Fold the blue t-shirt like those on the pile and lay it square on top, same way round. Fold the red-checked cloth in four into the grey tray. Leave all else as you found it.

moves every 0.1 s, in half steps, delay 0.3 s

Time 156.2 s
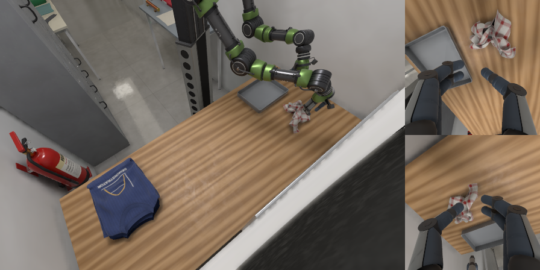C558 R627705404500600500404500473031t500475645i512524647m488523647e535655445 L617705458500600500518500402030t500524645i512477647m488477646e562668542

hold
hold
hold
R499500503 L499500503
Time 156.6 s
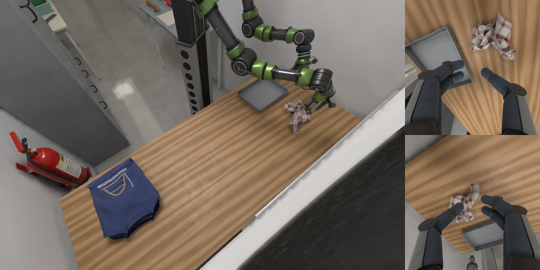C558 R627705405500600500404500473031t500475645i512524647m488523647e536655445 L617705458500600500519500402030t500524645i512477647m488477646e562668543

R499508503e504508498 L499510503e504510498
R496524502e504522498 L498524501e504524498
R496540502e504538498 L496542502e504540498
R498556501e504546498 L498556501e502548499
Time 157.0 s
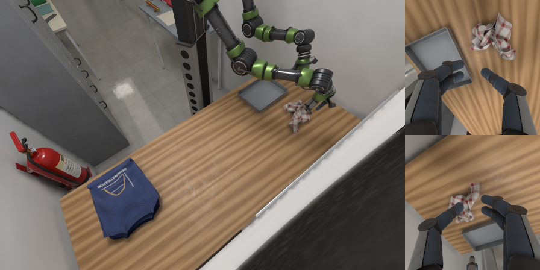C558 R627705405500600500404500473031t500475645i512524647m488523647e536655445 L618705459500600500519500402030t500524645i512477647m488477646e562668543

R499562503e504550498 L499562503e502552499
R499560503e504550498 L499560503e502554499
R499556503e504552498 L499556503e502554499
R499552503e504552498 L499552503e504554498
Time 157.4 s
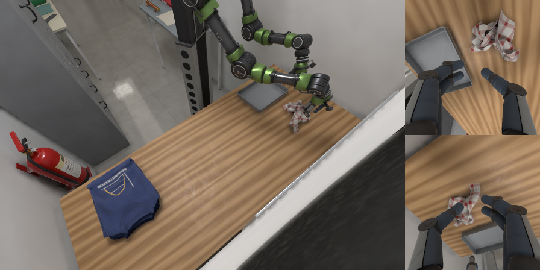C558 R627713405500600500404500473031t500475645i512524647m488523647e536660445 L617713458500600500519500402030t500524645i512477647m488477646e562673543

R496554502e504552498 L498554501e504554498
R498552501e504552498 L498552501e503554496
R498552501e504552498 L498552501e503554496
R499552503e504552498 L499552503e504554498
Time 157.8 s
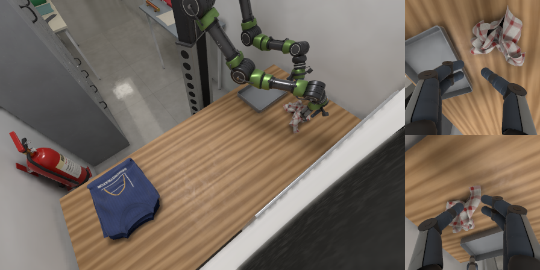C558 R627722405500600500404500473031t500475645i512524647m488523647e536669445 L618722459500600500519500402030t500524645i512477647m488477646e562682543

R499552503e504552498 L499552503e504554498
R499546503e504552498 L499548503e503554496
R498534501e504546498 L498536501e504548495
R498518501
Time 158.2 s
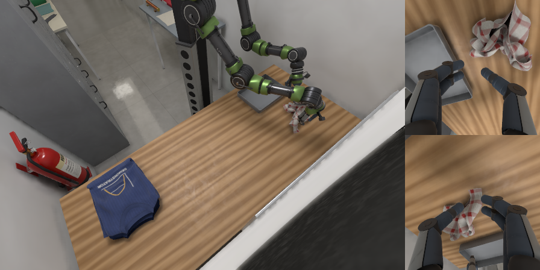C558 R627731405500600500404500473031t500475645i512524647m488523647e536678445 L618731458500600500519500402030t500524645i512477647m488477646e562691543

hold
hold
hold
R500504504500508500500t500501500i500499500
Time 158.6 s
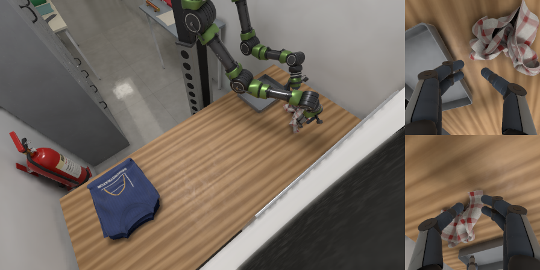C558 R627737405500600500404500473031t500475645i512524647m488523647e536686445 L618737458500600500519500402030t500524645i512477647m488477646e562699543

R501510506500516500500t500507498i500494498m500494498
R504518507500526500500t500503500i500497500m500497500 L499500503
R505522509500532500500t500508497i500493498m500493498
R505528509500536500500t500499501i500500501m500500501
R503534510499538498500
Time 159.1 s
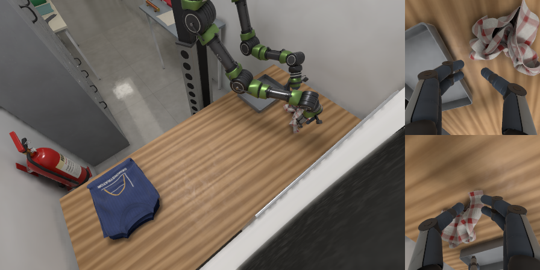C558 R627738405500600500403500476028t500477645i512522646m488522646e536687445 L617737458500600500519500402030t500524645i512477647m488477646e562700542

R500540509497540499500
R500542509498542501500
R498544508498540501500m500501500
R496544509500538500500
